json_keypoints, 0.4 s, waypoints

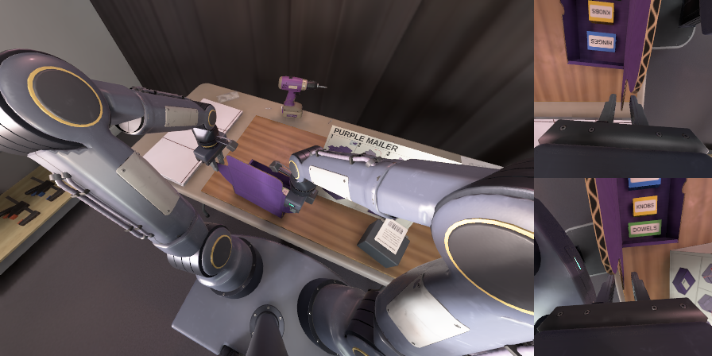R 298 37 202, 1 0 -100, 99 -13 1, 29. L 337 349 203, 0 0 -100, -99 12 0, 24. Base. Camera 35 28 761, 48 20 -85, 39 -92 0
{"right": {"points": [297.5, 37.4, 321.6, 273.7, 40.1, 201.4, 322.6, 33.9, 201.7]}, "left": {"points": [336.9, 349.2, 322.5, 315.5, 351.5, 202.5, 359.2, 346.3, 202.6]}, "base": [0.0, 0.0, 0.000]}

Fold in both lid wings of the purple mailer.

{"right": {"points": [297.4, 37.6, 322.1, 276.7, 40.1, 202.0, 319.6, 34.6, 202.3]}, "left": {"points": [336.7, 349.0, 323.1, 318.7, 351.1, 203.0, 356.4, 346.6, 203.2]}, "base": [0.1, -0.1, 0.000]}
